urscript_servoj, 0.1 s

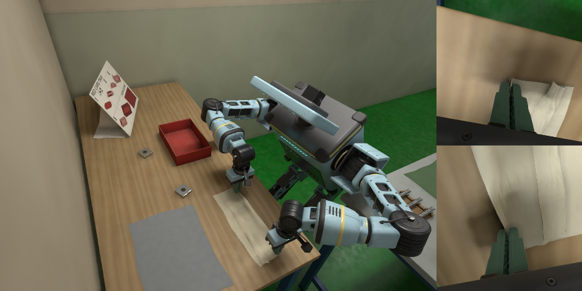R joints 133 19 -94 107 95 -87 4, 457 -29 820, 1 0 -100, 99 -11 1, 3. L joints 147 53 -113 111 -81 80 -42, 500 273 819, 1 0 -100, 99 -12 1, 3. Torso joints 268. Base. Camera 992 531 1688, -46 -62 -63, -83 55 6
servoj([2.3210, 0.3366, -1.6419, 1.8656, 1.6667, -1.5120, 0.0624]) # right
rq_move(249) # right
servoj([2.5638, 0.9324, -1.9720, 1.9400, -1.4078, 1.3983, -0.7358]) # left
rq_move(249) # left
set_torso([0.268])
set_base([0.000, 0.000, 0.0000])

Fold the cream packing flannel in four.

servoj([2.3376, 0.3333, -1.6193, 1.8369, 1.7007, -1.5384, 0.0387]) # right
rq_move(244) # right
servoj([2.5785, 0.9198, -1.9525, 1.9058, -1.3668, 1.4381, -0.7593]) # left
rq_move(248) # left
set_base([0.000, 0.000, 0.0002])
